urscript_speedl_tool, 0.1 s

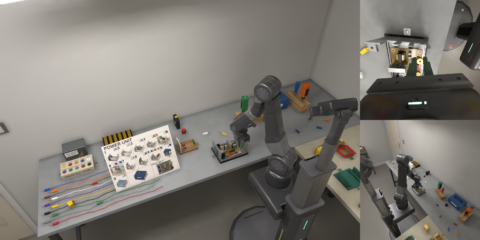R 285 1385 1245, 0 100 0, 49 0 -87, 16. Base. Camera 1470, -5 67 74, 100 8 0

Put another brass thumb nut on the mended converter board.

speedl(in_tool([-0.001, -0.003, 0.104, 0.00, 0.00, 0.00]), a=5)
rq_move(255)
set_base([0.000, 0.000, 0.00])
